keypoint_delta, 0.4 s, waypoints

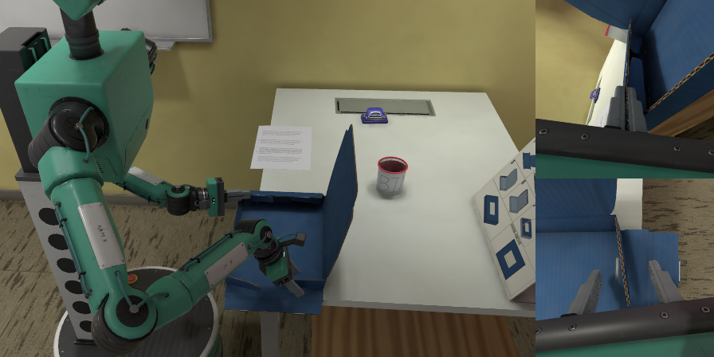R 55 988 904, 50 86 8, 9 4 -99, 60. L -86 976 1253, 96 10 25, -3 96 -27, 2. Base. Camera 1030, -1 59 81, 100 2 0

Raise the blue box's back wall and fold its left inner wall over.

R467502501533489475510483474 L500500500500496502500505499
